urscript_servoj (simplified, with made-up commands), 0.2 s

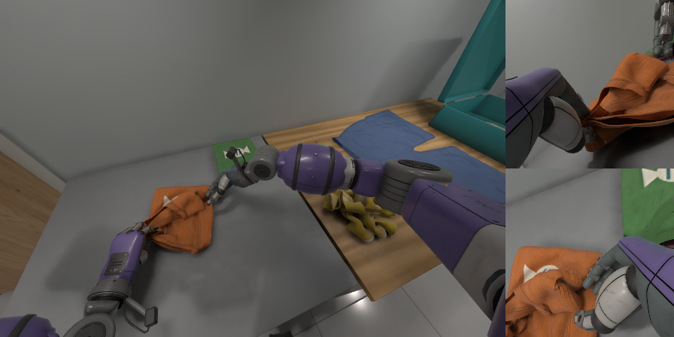R joints 86 35 -80 98 70 -43 84, 487 56 835, -36 75 -56, 87 6 -49, 31, tips 15 24 124, 21 70 125, 4 70 125, -13 70 122. L joints 82 69 -121 131 -55 -78 116, 408 226 816, 66 3 -75, -75 11 -65, 0, tips 12 -44 122, 18 -57 126, 3 -57 126, -13 -50 122. Torso joints 403. Base. Head -11 47. Camera 174 -16 1283, 67 -14 -73, -20 -98 0
right: servoj([1.5005, 0.6058, -1.3933, 1.7121, 1.2162, -0.7480, 1.4673])
right: rq_move(173)
right: set_thumb([0.015, 0.024, 0.124])
right: set_index([0.021, 0.070, 0.125])
right: set_middle([0.004, 0.070, 0.125])
right: set_ring([-0.013, 0.070, 0.122])
left: servoj([1.4291, 1.1993, -2.1178, 2.2786, -0.9638, -1.3634, 2.0186])
left: rq_move(255)
left: set_thumb([0.012, -0.044, 0.122])
left: set_index([0.018, -0.057, 0.126])
left: set_middle([0.003, -0.057, 0.126])
left: set_ring([-0.013, -0.050, 0.122])
set_torso([0.403])
set_base([0.000, 0.000, 0.0000])
set_head([-0.1995, 0.8207])

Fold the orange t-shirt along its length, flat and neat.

right: servoj([1.4606, 0.6111, -1.3836, 1.8061, 0.9520, -0.7857, 1.7331])
right: rq_move(174)
right: set_thumb([0.015, 0.025, 0.124])
right: set_index([0.022, 0.069, 0.125])
left: set_thumb([0.020, -0.069, 0.109])
left: set_index([0.020, -0.037, 0.117])
left: set_middle([0.005, -0.046, 0.121])
set_base([0.000, 0.000, 0.0004])
set_head([-0.1970, 0.8206])
